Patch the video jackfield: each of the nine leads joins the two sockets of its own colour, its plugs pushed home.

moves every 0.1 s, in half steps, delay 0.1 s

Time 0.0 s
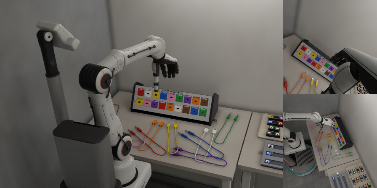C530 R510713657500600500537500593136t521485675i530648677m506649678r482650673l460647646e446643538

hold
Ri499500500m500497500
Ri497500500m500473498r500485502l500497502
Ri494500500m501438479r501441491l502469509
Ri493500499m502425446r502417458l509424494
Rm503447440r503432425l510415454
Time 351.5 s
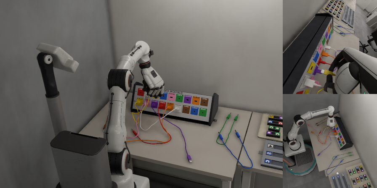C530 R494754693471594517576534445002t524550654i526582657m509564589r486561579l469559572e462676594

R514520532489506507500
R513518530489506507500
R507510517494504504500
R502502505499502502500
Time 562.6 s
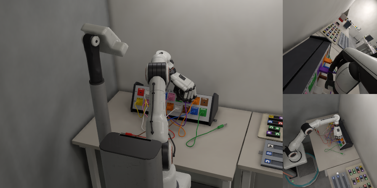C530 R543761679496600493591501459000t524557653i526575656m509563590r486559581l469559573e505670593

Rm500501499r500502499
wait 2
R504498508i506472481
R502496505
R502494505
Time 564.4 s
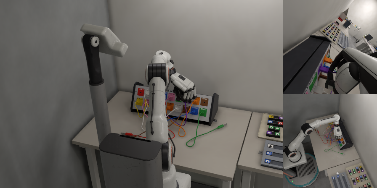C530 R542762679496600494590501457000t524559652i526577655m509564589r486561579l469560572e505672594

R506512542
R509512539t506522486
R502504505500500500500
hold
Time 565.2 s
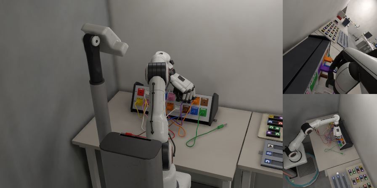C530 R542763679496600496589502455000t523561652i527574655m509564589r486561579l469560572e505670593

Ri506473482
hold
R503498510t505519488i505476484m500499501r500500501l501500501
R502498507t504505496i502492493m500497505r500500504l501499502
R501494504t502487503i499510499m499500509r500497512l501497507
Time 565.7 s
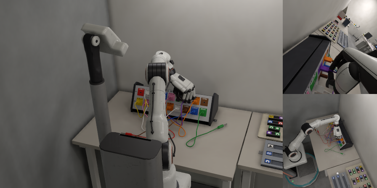C530 R542763679496600495589501455000t523561652i527574656m509564589r486561580l469560572e505670593

R499492502t502481503i498517501m499499509r500498508l501497510
R501482496i498518501m500500506l501498508
R504470489498500499500i498513501m500500503r500500503l500499505
R512460477500506500500i499507500m500500503
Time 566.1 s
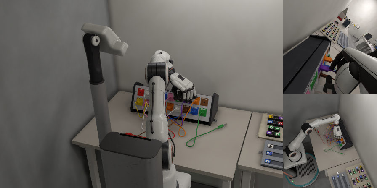C530 R541761679496600495590501456010t525544655i525590656m509562599r486558589l470556582e504670593

R527452465503516499500m500500506r500500503
R549450451504526499500i500497500r500499502
R570454440505536498500i501495500
R586462431506542496500
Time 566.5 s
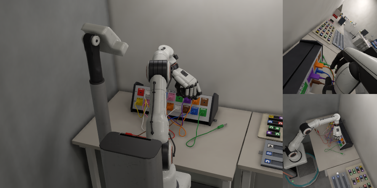C530 R547751673496600497584502446016t525541655i524596656m509562605r486558593l469555584e507664587

R595474428506548494500i500498500
R600492433508550494500
R602514440507550492500
R594540455505548491500
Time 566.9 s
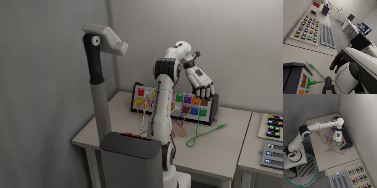C530 R571746657501600506557504418014t525542655i524592657m509562606r486557593l469555584e518661581

R583566470507544492500
R568588488507538492500
R547600504508532494500
R529604519510524497500
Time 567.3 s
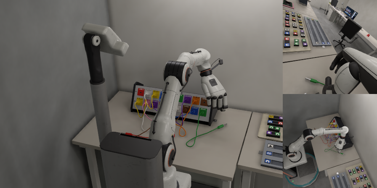C530 R586759653507599509532506405014t525542655i524592657m509562606r486557593l469555584e526668586

R515594524510516497500
R505574523507510498500
R498548518507506498500
R496524511
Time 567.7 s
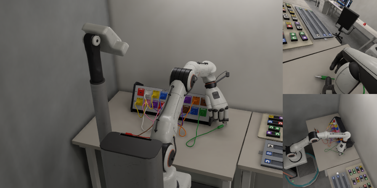C530 R591781658511599513517511402014t525542655i524592657m509562606r486557593l469555584e532681594

hold
R497500501502500501500
Rt499500499
hold
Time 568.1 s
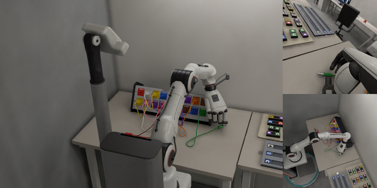C530 R591783659511598515515513402014t525542655i524592657m509562606r486557593l469555584e532681594

R498504495
R494516487503500499500
R491530484t499500500
R491542488
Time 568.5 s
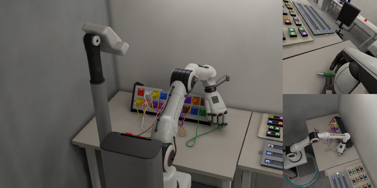C530 R590786658511598516515514402014t525542654i524592657m509562606r486557593l469555584e532680593

R496538494
R497526497501498498500
R498510499
R498502499
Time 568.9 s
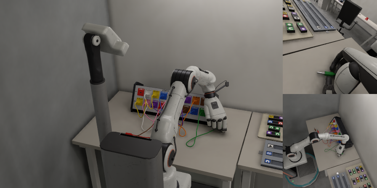C530 R590793657511598516516515402013t525542654i524592656m509562606r486557593l469555584e532681594

hold
Rt499499501
hold
Rt499504500i500496501
Rt500505500
Ri500496501
R498502499500500500500t500503500i500495501
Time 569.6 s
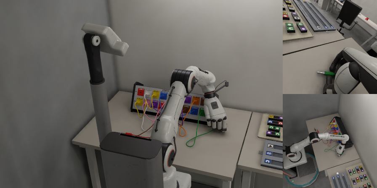C530 R590793657511598516516514402007t524546655i525588656m509562606r486557593l469555584e532681594

hold
Rt500502499i501495500
Rt500503500i501495500
Rt500503500i501495500
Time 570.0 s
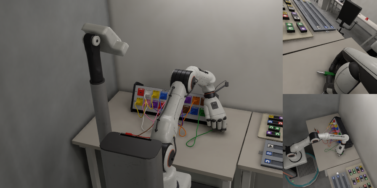C530 R590793657511598516515514402002t525548654i526582656m509562606r486557593l469555584e532681594

Rt500499500i499500500
Rt500503498i500498498m500500498r500500499l501500499
Rt501507496i501494496m500499495r500500496l501501496
Rt501509496i502492496
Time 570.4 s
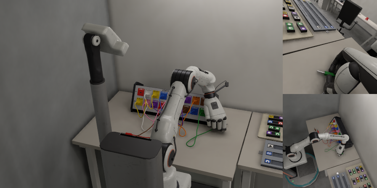C530 R590793657511598516515515402001t525549654i526580656m509562604r486557593l470555584e532681594

Rm500500495r500500496l501501496
Rt500509496i501492497m500500495r500500496l501501497
Rt500508497i501493498m500500496r500500496l501501497
Rt500509496i501492497m500500496r500501496l500501497
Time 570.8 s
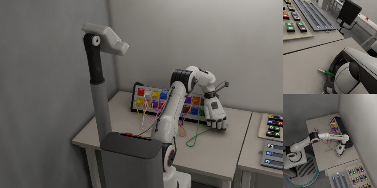C530 R590793657511598516516514402000t525550654i526579655m509561597r486557587l470557578e532681594

Rm500500496r499501496l500500497
R499498497t501516492i502486492m500500496l500501497
R499494496t503525486i505478486m500501497r499501497
R501484490t503525486i505477486m500501497r500502498l500501498
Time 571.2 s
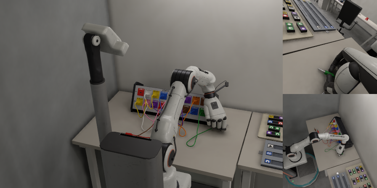C530 R590793657511598516516514402000t526552654i526579656m509562592r486558582l470558574e532681594

R502470482501498498500t502522489i505479488m500501497r500502498l500501498
R496454469499494497500t501518491i504482490m500501496r500501497l500501497
R484440454497490497500t501514494i503486493r500501497l500501497
R471432445495482496500t501516492i503484491m500502498r499502498l500501499
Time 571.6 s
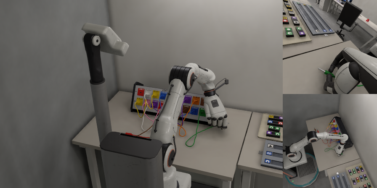C530 R589784650512598516520514403000t526552654i526579657m509563588r486560579l469560571e529671587

R456428438493474495500t501518490i504482489m500501500
R444428442491470497500t501521488i504480487m500500501l500500501
R435430456490470499500t502523487i505477485r500501500
R425430473489470502500t502526485i505475483m500500501l501499501
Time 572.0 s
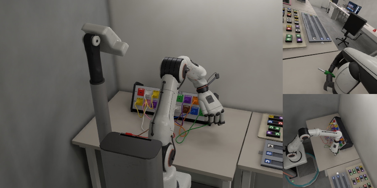C530 R579770639512598515539510408000t526552654i527579657m509564588r485561578l468560571e521658576

R413432493486470504500i505475483
R408436508485470505500
R406438516484470509500
R407438524483470511500
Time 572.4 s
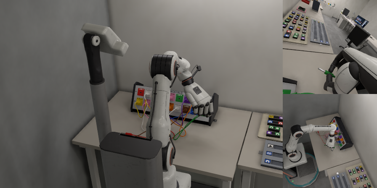C530 R560756638506599509559503419000t525552654i526579657m509564589r486561579l469560572e510649566

R410442538485468512500
R419454556483468513500
R429470577480468514500
R437494594480468514500
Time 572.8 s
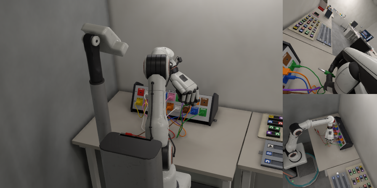C530 R541744647498600496576499435000t525552654i526579657m509564589r486561579l469560572e504649567

R445516603480466514500
R454532596481468512500
R465540583484474509500
R479536558492482506500
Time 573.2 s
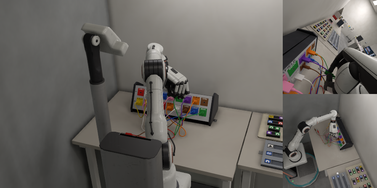C530 R529748667492597478590497455000t525552654i526579657m509564589r486561579l469560572e501664587

R489524537496490505500
R498512518501496503500
Rt502524486i505476484
Rt502521488i505479486
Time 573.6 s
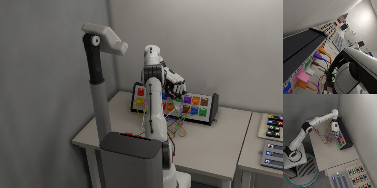C530 R527753674492596474592497462000t525552654i526579657m509564589r486561579l469560572e499674596

Rt501517491i504482489m500501498r500501498l500501499
Rt500513493i503486492l500501498
Rt500511494i503488493m500500499r500501499l500500499
R504502506499500502500m500499501r499500501l501499501
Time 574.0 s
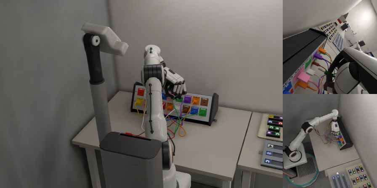C530 R527753674492597475592498462000t525552654i527579657m509565587r486562577l468560570e499674596

R511508517498498506500
R517516525497498508500
R518516527497500508500
R515512522t500511495i501488493m500500501
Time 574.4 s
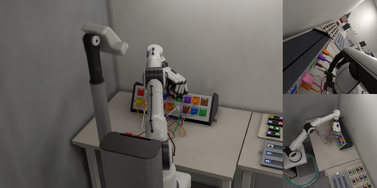C530 R529755679488596473593501463000t525552654i528579657m509564588r485562579l468560572e501679600

Rt500514493i501485491
hold
R501496498t501511495i503488493
hold
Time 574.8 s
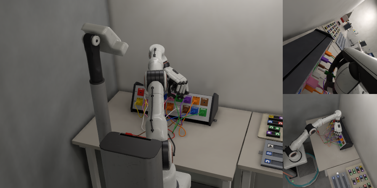C530 R530756681487595473593502462000t525552654i526579657m509564589r485562579l468560572e502684603

hold
hold
hold
R503500499496502501500
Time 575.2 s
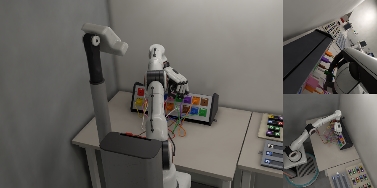C530 R531756681487595473593502462000t525552654i527579657m509564589r485562579l468560572e502684603

R503500503494504500500
R506506506492506499500t500513494i501486492
R506506508494506500500t500512494i501487492
R506508506t501514493i503485491
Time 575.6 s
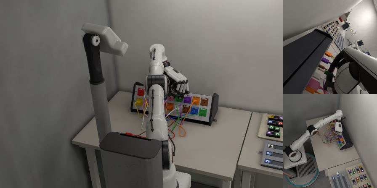C530 R531757682487594469591499459000t525552654i526579657m509564589r485562579l468560572e503692607

R503506503499500502500
Rt502512494i502486491
R503502499t503515493i501484490
Rt505518491i503481488
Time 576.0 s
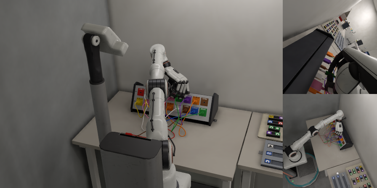C530 R532758684486594469591500459000t522552654i526579657m509564589r485562579l468560572e503699610

Ri504482488
Rt503514493i502485490m500500499
Rt503511495i502488493
hold
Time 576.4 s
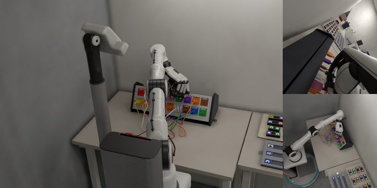C530 R532758684486594468591500459000t523552654i526579657m509564588r485562579l468560572e503699610

Rm500500501
hold
R501500498
R502502501
R504502501
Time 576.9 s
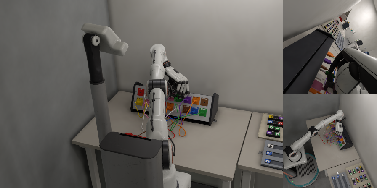C530 R532758684486594468591500459000t523552654i526579657m509564589r485562579l468560572e503700610

R504502499
R504502499
R503504499
R503504499
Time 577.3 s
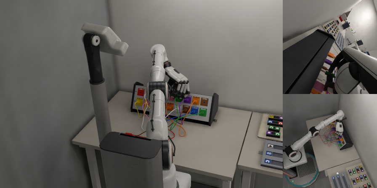C530 R532759685486594468591500459000t523551654i526579657m509564589r485562579l468560572e504704611

R502502501t504513494i503487492
Rt504516492i503484490
Rt505518491i504482488
hold
